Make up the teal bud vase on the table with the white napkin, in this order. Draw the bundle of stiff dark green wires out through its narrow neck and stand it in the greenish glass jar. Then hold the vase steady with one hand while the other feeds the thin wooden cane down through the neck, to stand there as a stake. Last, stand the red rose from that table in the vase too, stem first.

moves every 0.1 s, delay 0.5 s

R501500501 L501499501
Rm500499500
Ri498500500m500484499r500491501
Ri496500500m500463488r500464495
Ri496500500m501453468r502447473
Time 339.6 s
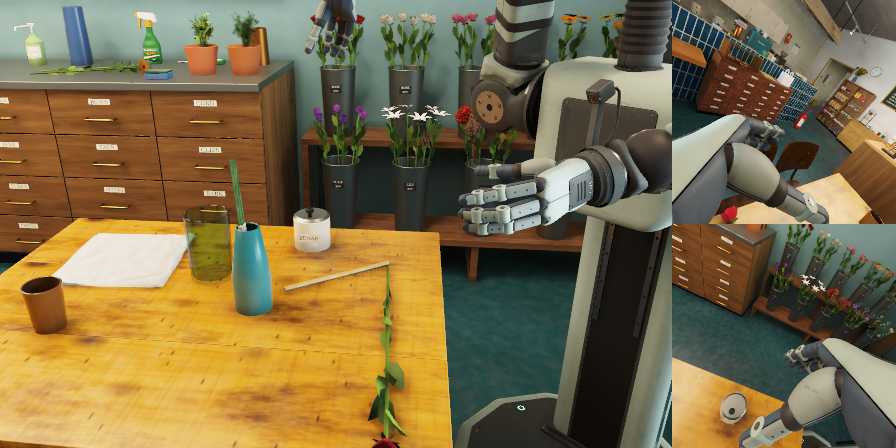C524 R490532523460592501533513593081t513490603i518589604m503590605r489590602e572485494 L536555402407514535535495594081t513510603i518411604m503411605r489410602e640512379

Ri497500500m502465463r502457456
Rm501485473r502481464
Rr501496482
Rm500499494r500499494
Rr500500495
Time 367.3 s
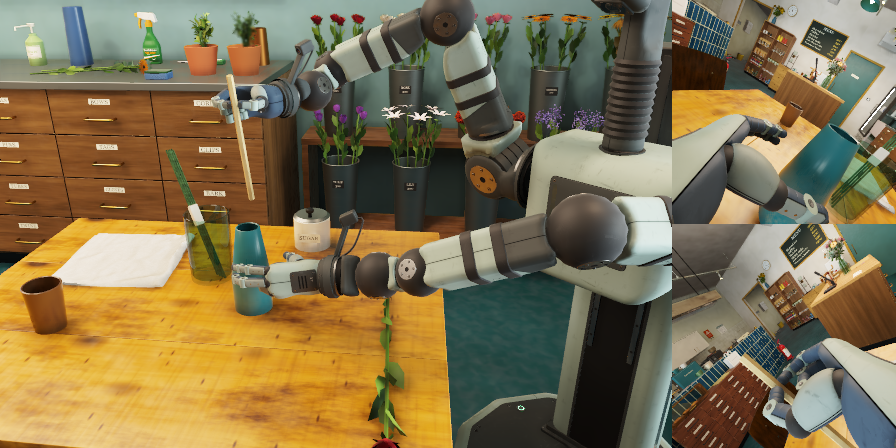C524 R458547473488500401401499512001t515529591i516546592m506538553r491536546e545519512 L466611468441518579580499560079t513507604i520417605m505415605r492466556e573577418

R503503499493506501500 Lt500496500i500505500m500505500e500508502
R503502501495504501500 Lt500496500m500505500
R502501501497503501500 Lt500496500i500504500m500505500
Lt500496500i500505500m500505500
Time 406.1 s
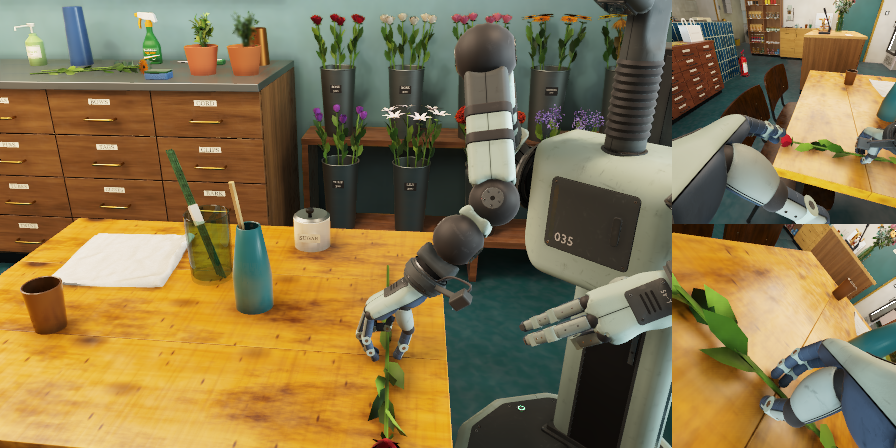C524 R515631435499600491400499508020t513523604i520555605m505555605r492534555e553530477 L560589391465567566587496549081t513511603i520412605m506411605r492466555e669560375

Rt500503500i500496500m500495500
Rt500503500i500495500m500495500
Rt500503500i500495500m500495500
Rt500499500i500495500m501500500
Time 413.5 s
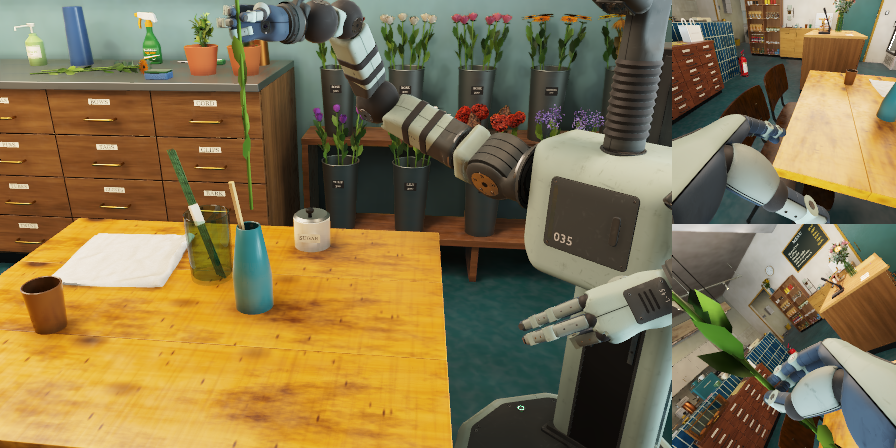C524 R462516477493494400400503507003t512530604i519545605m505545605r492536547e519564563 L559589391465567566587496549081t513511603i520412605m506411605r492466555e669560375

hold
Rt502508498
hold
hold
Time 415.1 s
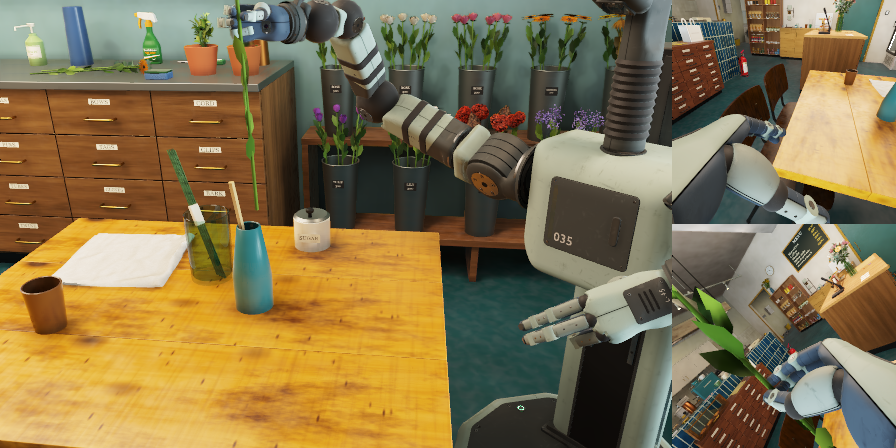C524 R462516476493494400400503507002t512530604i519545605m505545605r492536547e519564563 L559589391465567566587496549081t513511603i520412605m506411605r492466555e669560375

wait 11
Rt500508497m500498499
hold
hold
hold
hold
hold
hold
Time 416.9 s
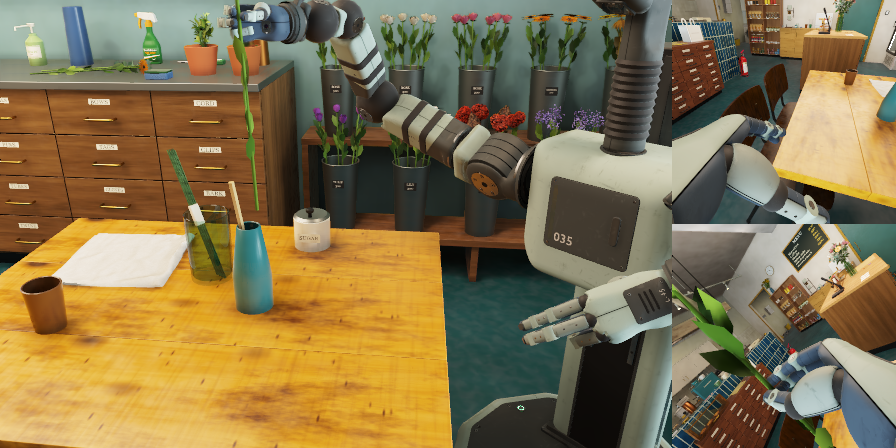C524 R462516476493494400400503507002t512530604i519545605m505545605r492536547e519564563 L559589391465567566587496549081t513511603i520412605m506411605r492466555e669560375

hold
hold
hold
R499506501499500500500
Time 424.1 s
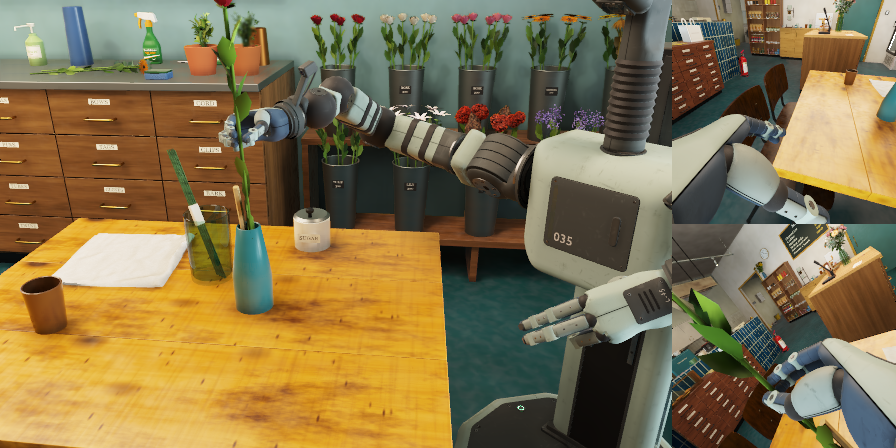C524 R461558468492509401400503508006t512528605i520546605m505547605r492536547e520580570 L559589391465567566587496549081t513511603i520412605m506411605r492466555e669560375

Rt500489500i500512500m500511500
Rm500508500r500500502
Ri500505500
Rm500502500
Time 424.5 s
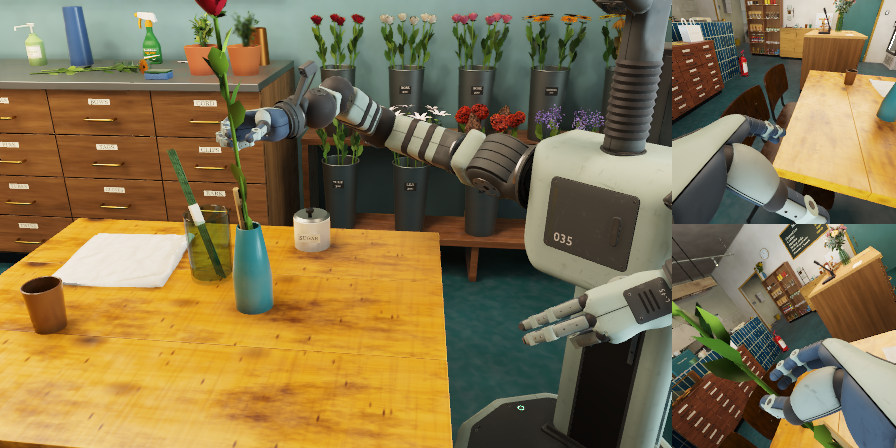C524 R461558468492509401400503508020t513522605i520554605m505555605r492535549e520580570 L559589391465567566587496549081t513511603i520412605m506411605r492466555e669560375

hold
hold
hold
R501499504
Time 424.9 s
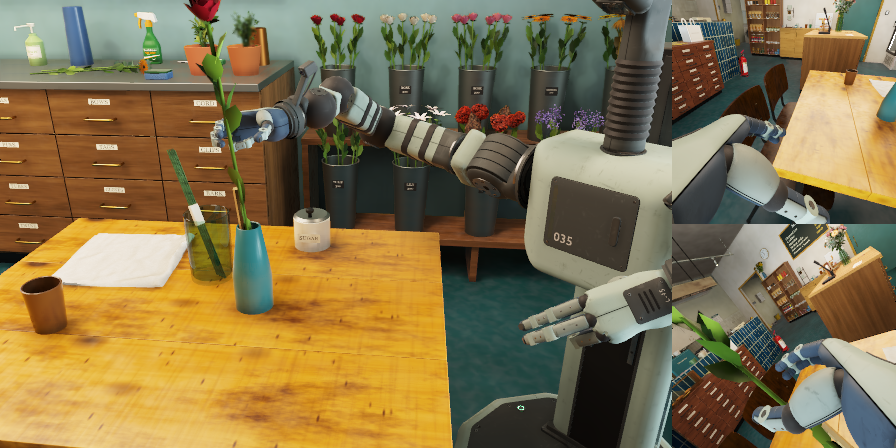C524 R461558468492509401400503508048t513509605i520569605m505569605r492534555e520580570 L559589391465567566587496549081t513511603i520412605m506411605r492466555e669560375

R502498511
R503497518
R503494525
R503491531
R504484537
R504481539
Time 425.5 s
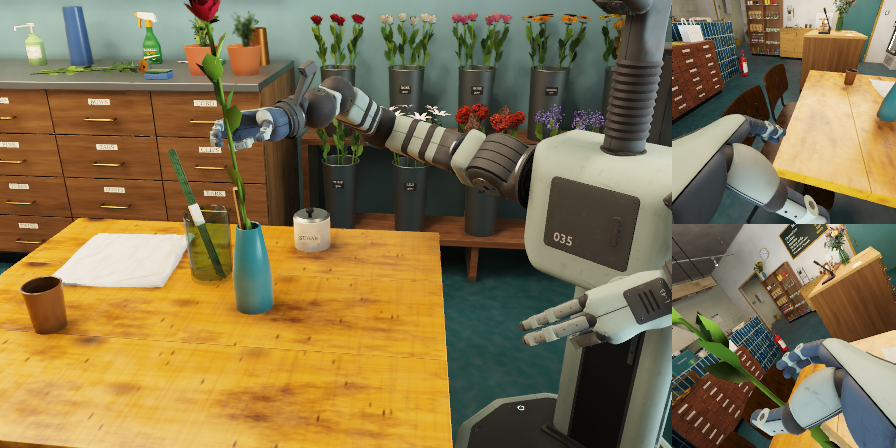C524 R461558470493509401400503508050t513508605i520571605m505570605r492534555e521581571 L559589391465567566587496549081t513511603i520412605m506411605r492466555e669560375

R504481536501500500500
R503484530 L501500500
R503489520
R502493512
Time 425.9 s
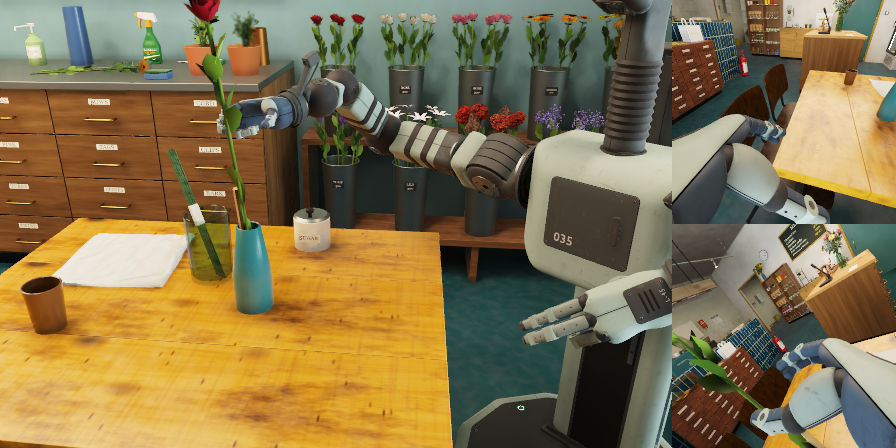C524 R462554483493509401400503508050t513508605i520571605m505570605r492534555e525586575 L559589391465567566587496549081t513511603i520412605m506411605r492466555e669560375

hold
hold
hold
hold
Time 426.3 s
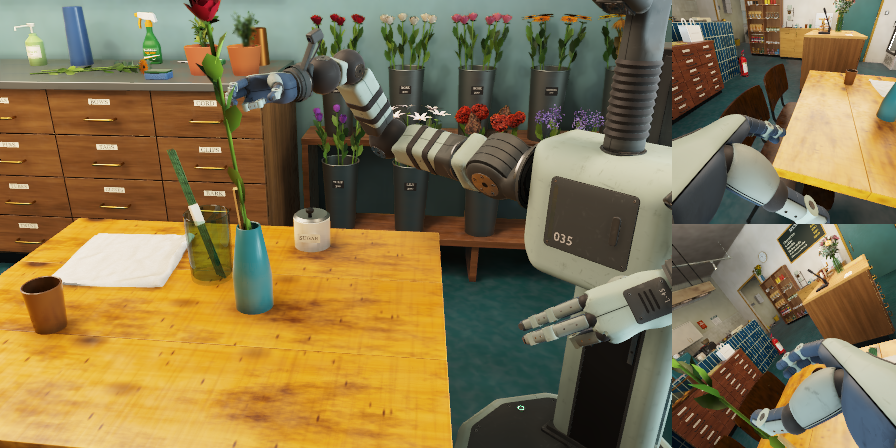C524 R463547496493509401400503508050t513508605i520571605m505570605r492534555e527588576 L559589391465567566587496549081t513511603i520412605m506411605r492466555e669560375

hold
hold
hold
hold
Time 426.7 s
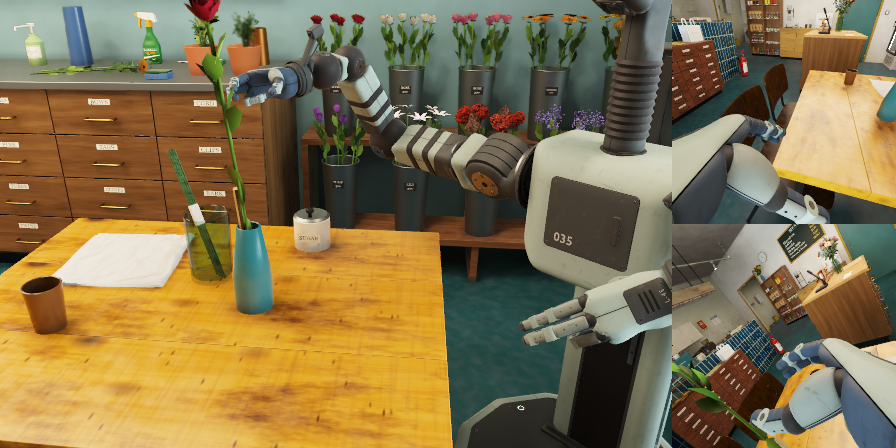C524 R463546498493509401400503508050t513508605i520571605m505570605r492534555e527588577 L559590391465567566587496549081t513511603i520412605m506411605r492466555e669560375

hold
hold
hold
hold
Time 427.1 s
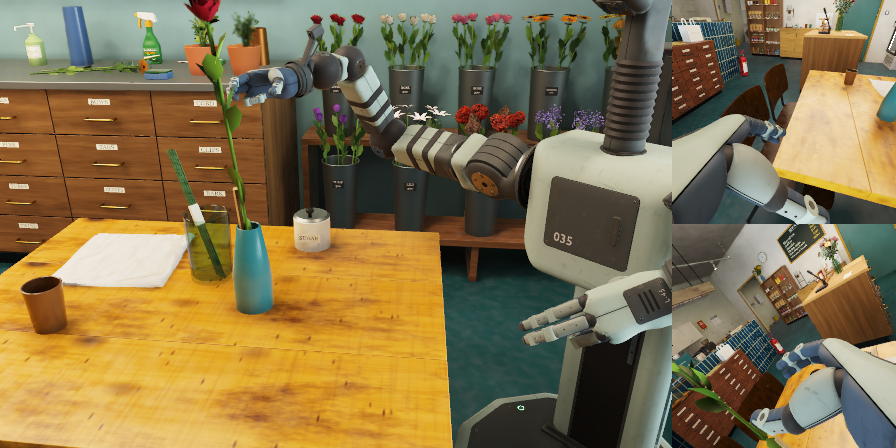C524 R463546498493509401400503508050t513508605i520571605m505570605r492534555e527588577 L559589391465567566587496549081t513511603i520412605m506411605r492466555e669560375

hold
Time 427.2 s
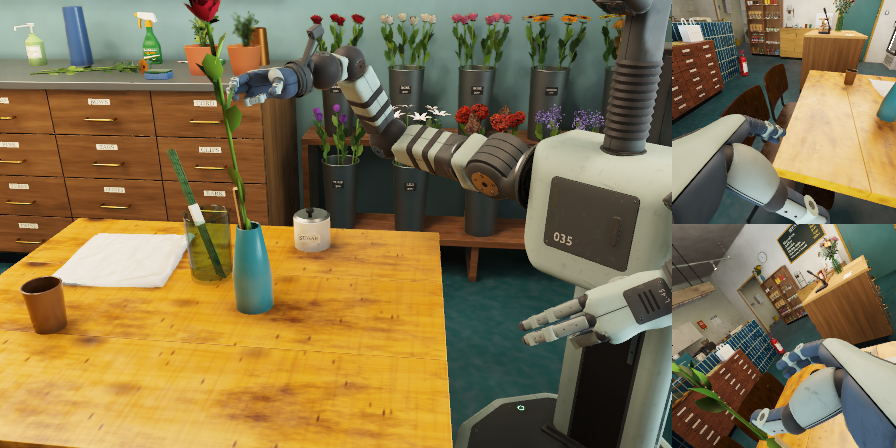C524 R463546498493509401400503508050t513508605i520571605m505570605r492534555e527588577 L559589391465567566587496549081t513511603i520412605m506411605r492466555e669560375

hold
hold
hold
hold
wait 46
done
